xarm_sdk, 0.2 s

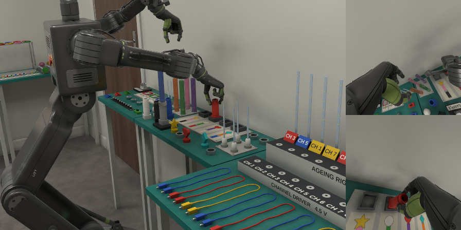R 607 35 844, 2 1 -100, 97 -24 2, 14, tips 15 27 124, 15 68 125, 6 45 62, -10 42 56, -22 41 51. L 489 200 1117, 0 -1 -100, -97 -26 0, 28, tips 15 -17 124, 15 -77 125, 6 -43 75, -10 -40 66, -22 -39 60. Base. Camera -183 -1518 1352, 34 89 -31, 93 -37 -6
right.set_servo_cartesian([606.9, 34.6, 844.2, 178.8, -0.9, 76.1])
right.set_gripper_position(127)
right.move_thumb(15.1, 27.2, 123.9)
right.move_index(14.6, 67.9, 124.8)
right.move_middle(6.3, 45.2, 62.5)
right.move_ring(-9.8, 42.0, 56.2)
right.move_little(-21.7, 41.2, 50.9)
left.set_servo_cartesian([488.9, 199.6, 1116.9, 180.0, -0.3, -75.1])
left.set_gripper_position(250)
left.move_thumb(15.2, -17.0, 124.3)
left.move_index(15.3, -77.0, 125.1)
left.move_middle(6.2, -43.4, 74.6)
left.move_ring(-9.9, -40.0, 65.9)
left.move_little(-21.5, -39.2, 60.1)
base.move(0.0, 0.0, 0.0)

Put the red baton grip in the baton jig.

right.set_servo_cartesian([607.0, 34.7, 844.1, 178.8, -0.9, 76.1])
right.set_gripper_position(0)
right.move_thumb(15.1, 31.7, 122.9)
right.move_index(15.7, 63.4, 123.8)
right.move_middle(6.3, 45.2, 62.4)
right.move_ring(-10.3, 41.4, 56.9)
right.move_little(-21.3, 41.2, 50.8)
left.set_servo_cartesian([485.8, 199.6, 1109.6, 179.9, -0.3, -75.8])
left.move_thumb(15.3, -16.9, 124.3)
left.move_index(15.3, -76.0, 125.1)
left.move_middle(6.2, -43.5, 74.7)
left.move_ring(-9.9, -40.0, 65.7)
left.move_little(-21.3, -39.2, 60.2)
